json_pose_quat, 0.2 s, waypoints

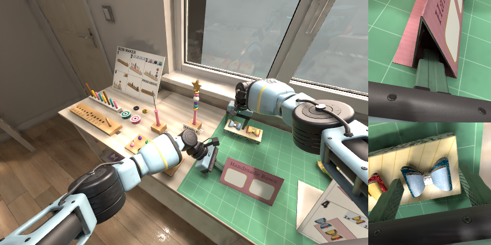R 691 -331 804, 5 -3 -100, 58 82 1, 78. L 452 -204 778, -41 -73 -55, -87 49 0, 0. Base. Camera 194 -8 1316, 72 -8 -69, -11 -99 0
{"right": {"position": [0.691, -0.331, 0.804], "rotation": [0.028, 0.304, 0.952, -0.005], "gripper": 0.078}, "left": {"position": [0.452, -0.204, 0.778], "rotation": [0.407, 0.443, -0.762, 0.240], "gripper": 0.000}, "base": [0.000, 0.000, 0.000]}

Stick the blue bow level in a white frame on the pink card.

{"right": {"position": [0.692, -0.332, 0.803], "rotation": [0.028, 0.304, 0.952, -0.006]}, "left": {"position": [0.452, -0.201, 0.764], "rotation": [0.397, 0.449, -0.766, 0.230]}}
